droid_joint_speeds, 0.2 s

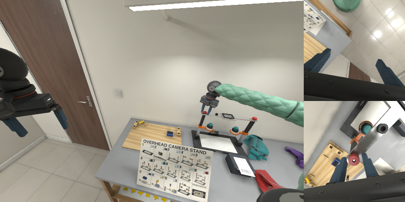R joints 53 84 -52 108 87 -90 -90, 642 -616 326, 1 2 -100, -92 -39 -2, 36. L joints 107 64 -82 136 -68 100 -106, 500 252 538, 0 0 -100, 0 100 0, 110. Torso joints 863. Base. Camera 148 -29 797, 83 -25 -50, -29 -96 0

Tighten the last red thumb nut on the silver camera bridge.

[-0.04, 0.00, 0.04, 0.01, -0.01, 0.00, -1.98, 0.67, 0.00, 0.00, 0.00, 0.00, 0.00, 0.00, 0.00, 0.00, 0.000, 0.000, 0.000, 0.00]
